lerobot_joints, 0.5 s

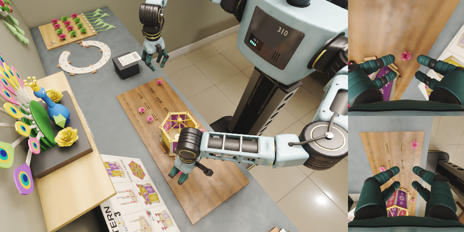R joints 106 70 -106 117 -86 87 46, 423 -286 210, 0 0 -100, -100 1 0, 25, tips 19 -20 131, 19 21 131, -19 21 131, -19 -21 131. L joints 83 28 -98 74 -93 77 66, 549 148 91, -1 0 -100, 94 34 -1, 37, tips 19 26 111, 19 -27 111, -19 -26 111, -19 26 110. Torso joints 733. Base. Camera 709 322 789, -30 -47 -83, -85 53 0
{"right_j1.pos": 106.1, "right_j2.pos": 69.9, "right_j3.pos": -106.0, "right_j4.pos": 116.7, "right_j5.pos": -85.8, "right_j6.pos": 86.6, "right_j7.pos": 46.4, "right_grip.pos": 23, "right_thumb_x.pos": 18.6, "right_thumb_y.pos": -20.3, "right_thumb_z.pos": 130.7, "right_index_x.pos": 18.6, "right_index_y.pos": 21.0, "right_index_z.pos": 131.4, "right_middle_x.pos": -18.6, "right_middle_y.pos": 20.8, "right_middle_z.pos": 131.4, "right_ring_x.pos": -18.6, "right_ring_y.pos": -21.4, "right_ring_z.pos": 131.5, "left_j1.pos": 82.6, "left_j2.pos": 28.5, "left_j3.pos": -98.4, "left_j4.pos": 73.7, "left_j5.pos": -92.8, "left_j6.pos": 76.7, "left_j7.pos": 65.8, "left_grip.pos": 33, "left_thumb_x.pos": 18.6, "left_thumb_y.pos": 26.4, "left_thumb_z.pos": 110.7, "left_index_x.pos": 18.6, "left_index_y.pos": -26.8, "left_index_z.pos": 111.1, "left_middle_x.pos": -18.6, "left_middle_y.pos": -26.3, "left_middle_z.pos": 110.6, "left_ring_x.pos": -18.6, "left_ring_y.pos": 26.1, "left_ring_z.pos": 110.5, "t1.pos": 732.6, "forward.pos": 0.0, "left.pos": 0.0, "turn_left.pos": 0.0}

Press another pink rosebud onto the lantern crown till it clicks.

{"right_j1.pos": 106.1, "right_j2.pos": 69.8, "right_j3.pos": -106.0, "right_j4.pos": 116.7, "right_j5.pos": -85.8, "right_j6.pos": 86.6, "right_j7.pos": 46.4, "right_grip.pos": 23, "right_thumb_x.pos": 18.6, "right_thumb_y.pos": -20.4, "right_thumb_z.pos": 130.7, "right_index_x.pos": 18.6, "right_index_y.pos": 21.1, "right_index_z.pos": 131.3, "right_middle_x.pos": -18.6, "right_middle_y.pos": 21.5, "right_middle_z.pos": 131.7, "right_ring_x.pos": -18.6, "right_ring_y.pos": -22.2, "right_ring_z.pos": 131.7, "left_j1.pos": 77.0, "left_j2.pos": 25.8, "left_j3.pos": -100.1, "left_j4.pos": 68.5, "left_j5.pos": -95.6, "left_j6.pos": 70.9, "left_j7.pos": 64.5, "left_grip.pos": 33, "left_thumb_x.pos": 18.6, "left_thumb_y.pos": 26.5, "left_thumb_z.pos": 110.1, "left_index_x.pos": 18.6, "left_index_y.pos": -26.9, "left_index_z.pos": 111.0, "left_middle_x.pos": -18.6, "left_middle_y.pos": -26.5, "left_middle_z.pos": 111.3, "left_ring_x.pos": -18.6, "left_ring_y.pos": 26.3, "left_ring_z.pos": 110.4, "t1.pos": 732.6, "forward.pos": 0.0, "left.pos": 0.0, "turn_left.pos": 0.0}
